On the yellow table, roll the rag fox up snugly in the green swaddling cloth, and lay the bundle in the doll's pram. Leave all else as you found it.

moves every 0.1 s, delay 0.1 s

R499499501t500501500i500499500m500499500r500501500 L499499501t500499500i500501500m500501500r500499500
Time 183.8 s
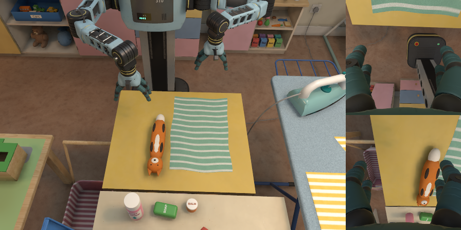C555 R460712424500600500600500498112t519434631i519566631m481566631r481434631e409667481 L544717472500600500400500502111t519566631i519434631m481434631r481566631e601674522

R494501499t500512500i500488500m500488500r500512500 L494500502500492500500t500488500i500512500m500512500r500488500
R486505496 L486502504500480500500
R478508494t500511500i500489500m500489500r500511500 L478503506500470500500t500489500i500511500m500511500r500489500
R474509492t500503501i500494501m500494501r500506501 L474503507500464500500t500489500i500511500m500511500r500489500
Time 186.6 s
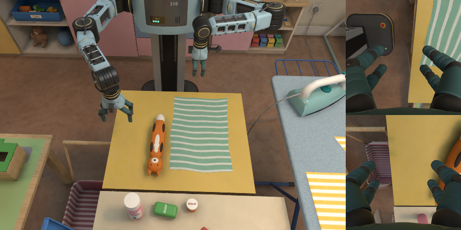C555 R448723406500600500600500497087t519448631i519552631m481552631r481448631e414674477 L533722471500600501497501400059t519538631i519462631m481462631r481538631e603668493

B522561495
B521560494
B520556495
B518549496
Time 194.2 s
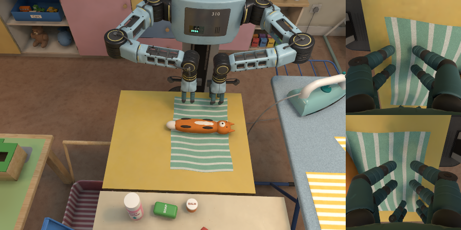C555 R517742445500600499507501600020t519482630i519518630m481518630r481482630e444682467 L550748447501600500500500400026t519521631i519479631m481479631r481521631e624678455

R497526509 L500510501e498502499
R499522505 L501509501
R500514502i500501500
R500507501 L500504501
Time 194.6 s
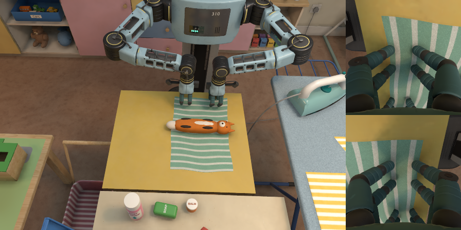C555 R516751449500600500507500600026t519478631i519521631m481521631r481479631e442686468 L550752447501600500500500400026t519521631i519479631m481479631r481521631e624679454

hold
hold
R500504499t500504501i500497501m500496501r500504501 L500503499t500495500i500504500m500504500r500495500
R500503498 L500502498
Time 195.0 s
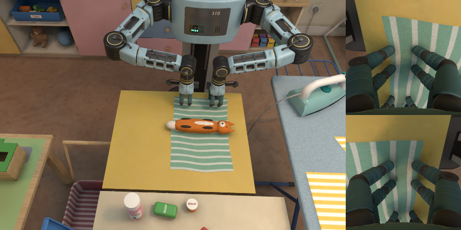C555 R516752450500600500507500600026t519479631i519520631m481521631r481479631e443686468 L550752447500600499500499400025t519521631i519479631m481479631r481521631e623679454

R500502497t500505500r500504500 L500502497t500495500i500505500
Rt500506500i500495500m500495500r500506500 L500501497t500495500i500504500m500504500r500495500
R500503498t500506500i500495500m500495500r500506500 L500501498t500495500i500504500m500504500r500496500
R500503498t500505500i500495500m500495500 L500501498t500495500i500504500m500504500r500496500
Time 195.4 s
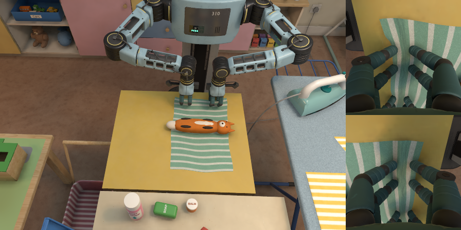C555 R516751449500600500507500600017t519484631i519517631m481516631r481484631e443686468 L550752446500600500500500400015t519515631i519484631m481483631r481516631e623679454

R499502498t500506500i500495500m500495500r500505500 L500501498t500495500i500504500m500504500r500496500
R499502498t500506500i500495500m500494500r500506500 L500501498t500495500i500505500m500504500r500496500
R499503497t500506500i500495500m500499500 L500501497t500495500m500504500r500496500
R500503497t500506500i500495500m500499499r500507499 L500501497t500494500i500501500m500504500r500495500
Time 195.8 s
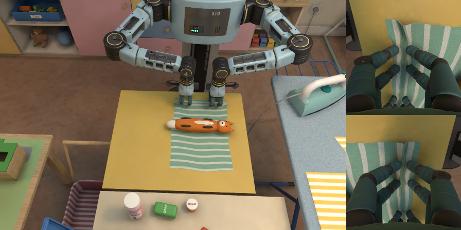C555 R516751448501600500507500600003t519491631i519511631m481514632r481489632e443686468 L549752445501600500500500400006t519510631i519487631m481487631r481511631e623679454

R500502497t500506500i500495500r500507500 Lt500494500m500505500
R500502499t500506500i500495500r500506500 Lt500494500r500495500
Rt500506500i500499500r500505500 Lt500494500m500499500r500495500
R500501500t500503499i500496499m500499500r500502499 L501500500r500495500
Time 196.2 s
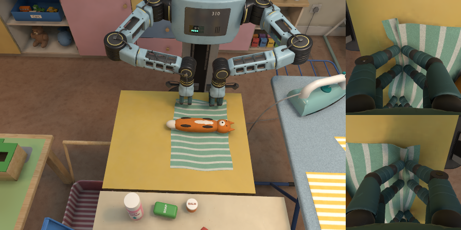C555 R516751447500600500507500600000t519495632i519510632m481514631r481495632e443686468 L549752445501600500500500400001t519504631i519487631m481491631r481508631e623679454

R500495500t500509495i500486494m500489496r500511495 L501493500r500495500
R500487499t500515492i500477489m500480492r500518490 L500485499r500494500
R500477496t500519489i500471484m500476488r500522486 L500476497500504500500t500495498i500507498m500507498r500494497
R500473495500499500500 L499473496500506500500t500490494i500516493m500516493r500486492
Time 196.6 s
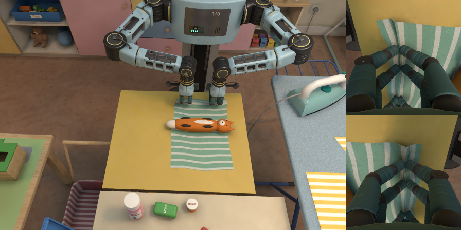C555 R516749446500600500507500600000t519496632i519511632m481510630r481499630e443686468 L549749444500600500500500400000t519501632i519486631m481487631r481503632e623679454

R500480496 L500480496500506500500t500485491i500524488m500525488r500479486
R500489498 Lt500485491i500524488m500525487r500477485
Li500524488
Rt500518490
